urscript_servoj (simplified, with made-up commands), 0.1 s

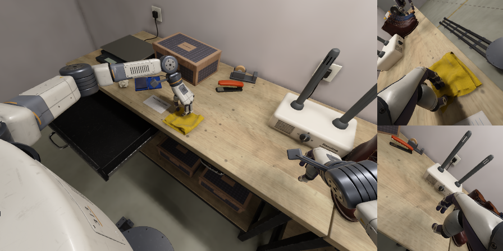R joints 117 71 -123 113 -115 48 -131, 565 -334 1032, 9 1 -100, 99 7 9, 34, tips 15 22 125, 24 71 125, 6 71 125, -10 40 66, -21 39 60. L joints 72 35 -75 68 102 -74 -64, 615 179 917, 0 11 -99, 0 99 11, 23, tips 15 -27 124, 24 -64 125, 6 -65 124, -10 -41 66, -21 -39 59. Torso joints 720. Base. Camera 166 -186 1510, 52 37 -77, 61 -79 3
right: servoj([2.0441, 1.2403, -2.1439, 1.9675, -2.0139, 0.8325, -2.2880])
right: rq_move(166)
right: set_thumb([0.015, 0.022, 0.125])
right: set_index([0.024, 0.071, 0.125])
right: set_middle([0.006, 0.071, 0.125])
right: set_ring([-0.010, 0.040, 0.066])
right: set_little([-0.021, 0.039, 0.060])
left: servoj([1.2572, 0.6188, -1.3112, 1.1799, 1.7825, -1.2851, -1.1107])
left: rq_move(195)
left: set_thumb([0.015, -0.027, 0.124])
left: set_index([0.024, -0.064, 0.125])
left: set_middle([0.006, -0.065, 0.124])
left: set_ring([-0.010, -0.041, 0.066])
left: set_little([-0.021, -0.039, 0.059])
set_torso([0.720])
set_base([0.000, 0.000, 0.0000])

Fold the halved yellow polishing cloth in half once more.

right: servoj([2.0428, 1.2360, -2.1438, 1.9627, -2.0113, 0.8314, -2.2888])
right: set_thumb([0.015, 0.023, 0.125])
right: set_ring([-0.010, 0.040, 0.065])
left: servoj([1.2587, 0.6099, -1.3227, 1.1742, 1.7641, -1.2828, -1.1044])
left: rq_move(212)
left: set_thumb([0.015, -0.031, 0.124])
left: set_index([0.024, -0.061, 0.126])
left: set_middle([0.006, -0.062, 0.125])
left: set_little([-0.022, -0.040, 0.059])
